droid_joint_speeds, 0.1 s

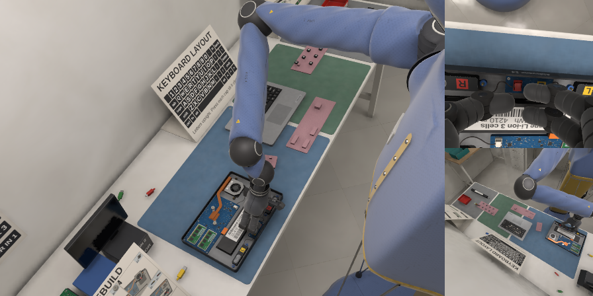R joints 80 24 -115 125 -65 -31 106, 503 -18 36, 11 9 -99, 16 98 11, 9, tips 0 -17 159, 15 15 160, -15 15 160. Torso joints 814. Base. Camera 207 581 1239, 33 -55 -77, -92 -35 -14

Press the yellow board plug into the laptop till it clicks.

[0.06, 0.05, 0.00, -0.08, 0.19, 0.32, -1.74, 0.94, 0.000, 0.000, 0.000, 0.000, 0.000, 0.000, 0.000, 0.000, 0.000, 0.002, 0.000, 0.000, 0.00]
